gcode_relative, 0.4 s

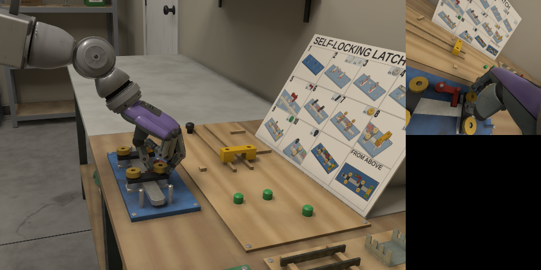R 376 549 47, -2 0 -100, 73 68 -1, 19, tips 15 30 121, 24 65 123, 6 65 123, -8 29 64, -17 31 56. Base. Camera 919 89 376, -64 68 -35, 72 69 3

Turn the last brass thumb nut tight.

G91 G1 X0.5 Y-0.2 Z-0.4 A0.0 B0.1 C-45.1 S4.8
